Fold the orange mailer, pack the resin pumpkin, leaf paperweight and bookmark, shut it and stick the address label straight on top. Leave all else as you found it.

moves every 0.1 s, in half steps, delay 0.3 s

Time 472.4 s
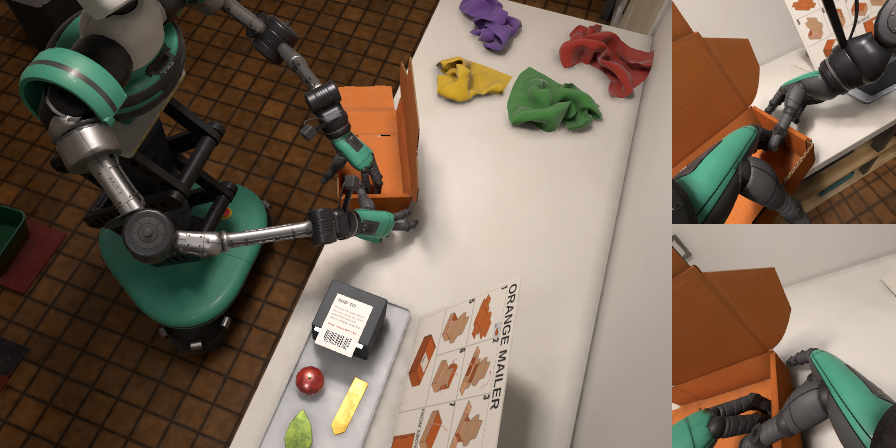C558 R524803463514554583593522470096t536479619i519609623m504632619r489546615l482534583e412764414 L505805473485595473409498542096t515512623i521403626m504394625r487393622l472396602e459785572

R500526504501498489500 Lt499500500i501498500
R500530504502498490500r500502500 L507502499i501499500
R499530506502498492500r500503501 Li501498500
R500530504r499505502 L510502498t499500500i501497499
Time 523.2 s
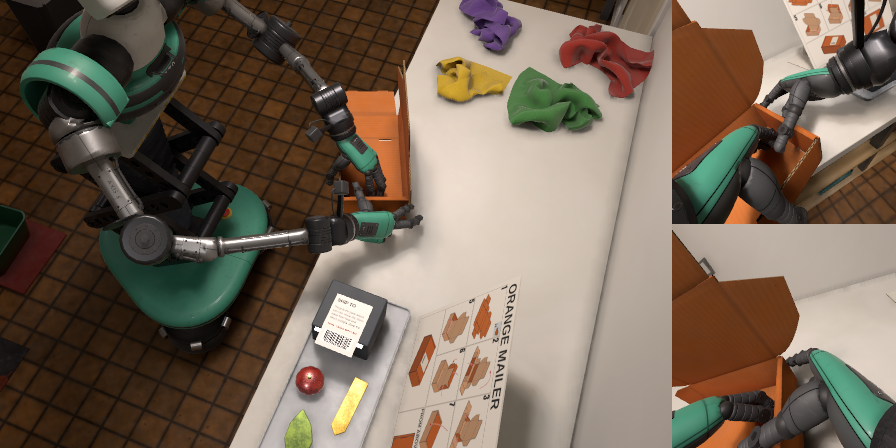C558 R525802462521551584596508472096t537476617i522606624m504632619r491537605l482534583e408768415 L507806473483595475411496546096t515508622i525391623m504394625r488393622l472396602e459785571

R476516513504514497500 L490498489496524500500i510487492
R478518514502512496500e480496486 L490498489496524498500i510488493
R477516516503512495500e478504490 L489498490496522500500i509489493
R477518516504512497500e474520499 L489498490497522501500i509489494
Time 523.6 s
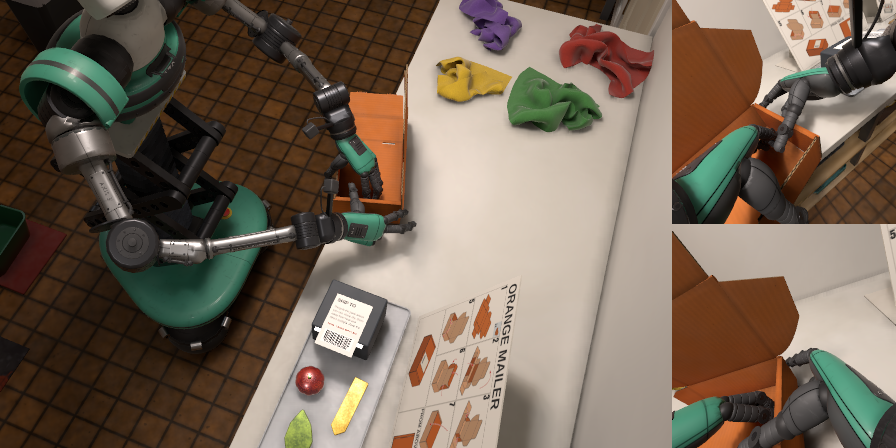C558 R522802460529551581592508462096t537476617i522606624m504632619r491537605l482534583e403765410 L505806473480595477417496556096t515508622i524390623m504394625r488393622l472396602e460784572

R480516515504514497500e471536506 L490498489497522501500i509490494
R482516514502512496500 L492498489497522501500
R485516513503510495500 L492500489497520501500i509490494
R487516514503510495500 L493500490497518501500
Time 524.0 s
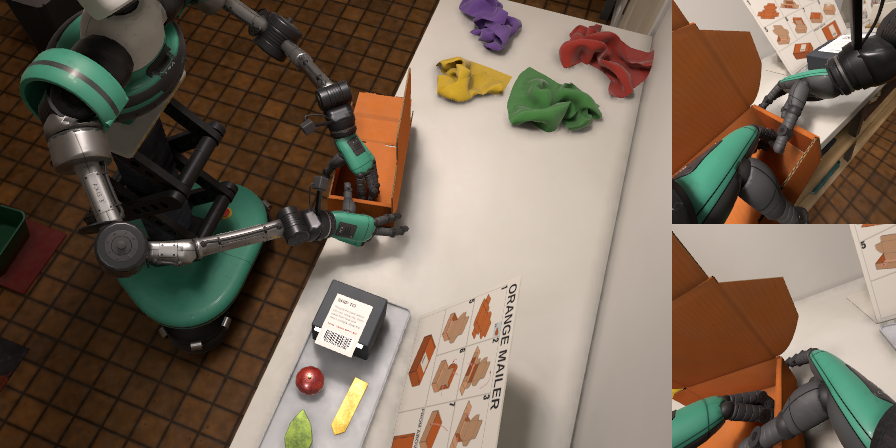C558 R518802459537550578588508453096t536477618i522606624m504632619r490538605l482534583e399764407 L503806473478595479424496564096t515508622i522391623m504394625r488393622l472396602e460784573

R487518514502510496500 L492500489499518502500i509490495
R486518516502508496500 L491500491499518502500i510491495
R489516515502508496500 L491500491499518502500
L493500490i510492496
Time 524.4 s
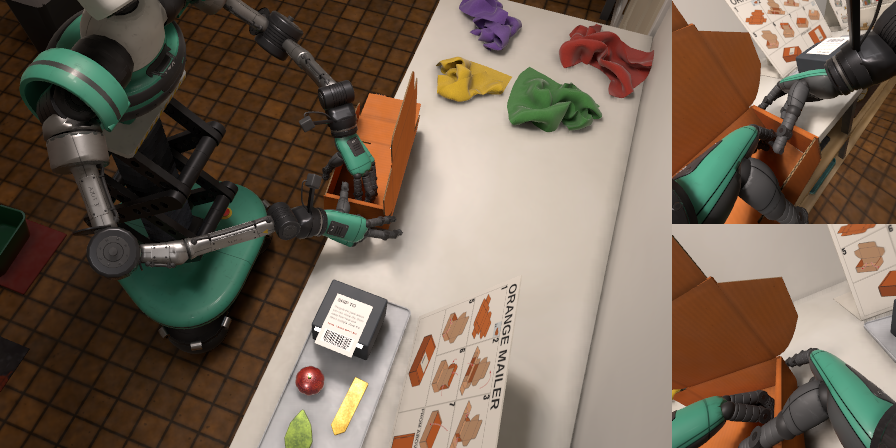C558 R516802458544550575583508445096t536477618i522606624m504632619r490538605l482534583e394769408 L502806473477595481430497571096t515508622i521392623m504394625r488393622l472396602e461783574

R495516515
R497516516
Li509493496
Li509493497
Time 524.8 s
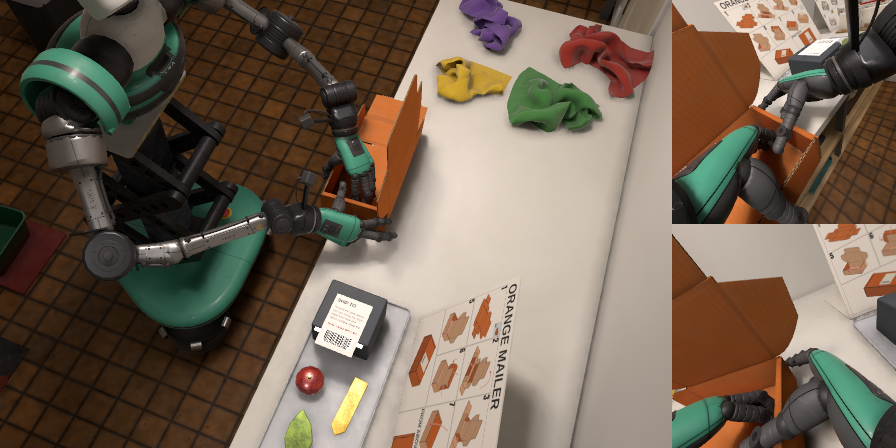C558 R514802457548550572580508440096t536477618i522606624m504632619r490538605l482534583e391772409 L501806474476595483435497576096t515508622i521392623m504394625r488393622l472396602e461783574

Li509494497
hold
hold
Li509495498
Li509497498
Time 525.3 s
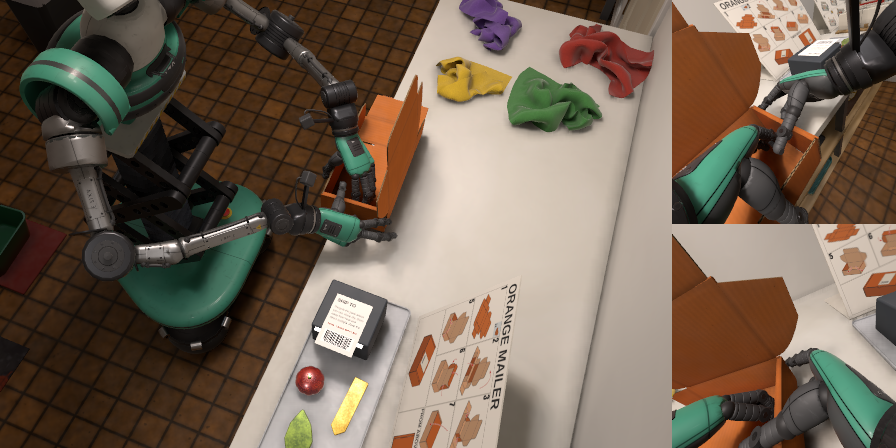C558 R514802457549550572580508440096t536477618i522606624m504632619r490538605l482534583e391772409 L501806473476595483435497576096t515508622i521392623m504394625r488393622l472396602e461783574

Li509498499
Li509500500
Li508502501
Li508504502
Li508507502
Li507507502
Li506507502
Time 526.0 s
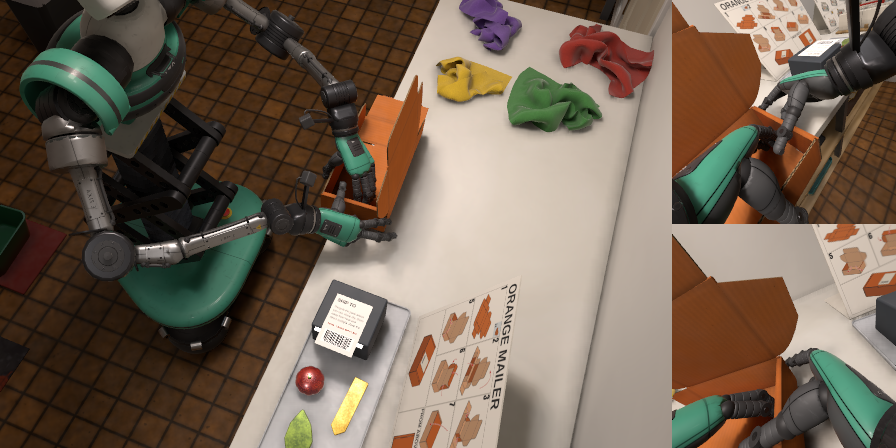C558 R514802457549550572580508440096t536477618i522606624m504632619r490538605l482534583e391772409 L501806473476595482435497576096t515508622i521392623m504394625r488393622l472396602e461783574

Li505504502
Li504503501
R498516514500500496500 Li503502500
Li503501500
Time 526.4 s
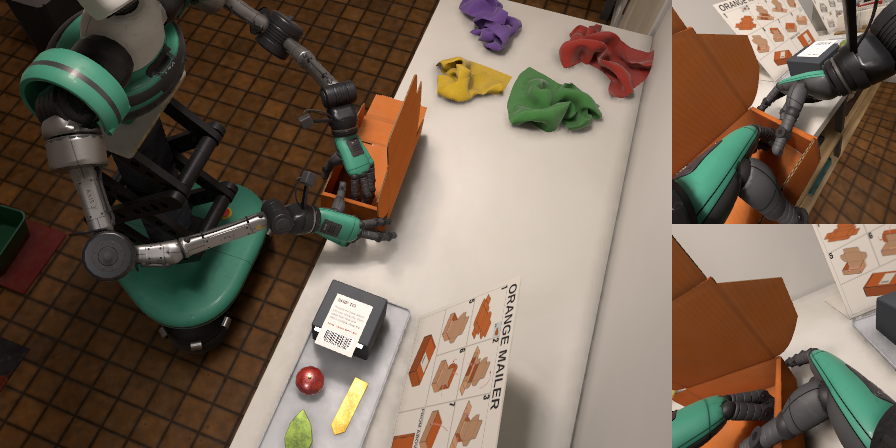C558 R514802458548550572580508440096t536477618i522605624m504632619r490538606l482534583e391772409 L501806473476595482435497576095t515508622i523402626m504394625r488393622l472396602e461783574

Lt499499500i502501501
hold
Li501499500
Li501495499
